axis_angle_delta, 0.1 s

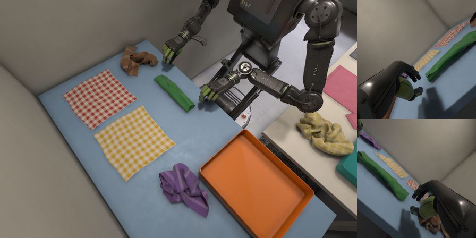R 395 -207 57, 58 0 -82, 80 18 57, 21, tips 15 29 125, 24 65 125, 6 64 125, -10 40 66, -21 39 59. L 408 82 55, 57 -1 -82, -81 19 -56, 20, tips 15 -29 124, 24 -64 125, 6 -64 125, -10 -40 66, -21 -39 59. Base. Camera 869 363 830, -34 -32 -88, -76 65 5

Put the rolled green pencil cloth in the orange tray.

right position: 0.0 -0.2 0.2; gripper: 2.0; thumb: 0.0 -0.1 0.0; index: 0.0 0.1 0.0; middle: 0.0 -0.1 0.0; ring: 0.0 0.0 0.0; little: 0.1 0.0 0.0
left position: 0.1 0.2 0.2; rotation: 0.65 0.18 0.74 0.1; gripper: 2.0; thumb: 0.0 0.1 0.0; index: 0.0 0.0 0.0; middle: 0.0 0.0 0.0; ring: 0.0 0.0 0.0; little: 0.1 0.0 -0.1
base: 0.0 0.0 0.0
